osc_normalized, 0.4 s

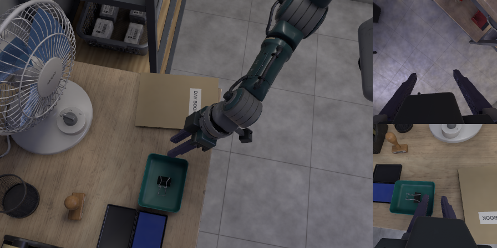R 414 -180 84, 46 -25 -85, -70 -69 -17, 27. L 305 298 245, 0 0 -100, 0 -100 0, 80. Camera 582 27 897, -25 -27 -93, -82 57 6

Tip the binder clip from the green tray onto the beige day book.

[0.008, -0.001, -0.029, 0.000, 0.000, 0.000, 0.33, 0.000, 0.000, 0.000, 0.000, 0.000, 0.000, -1.00]
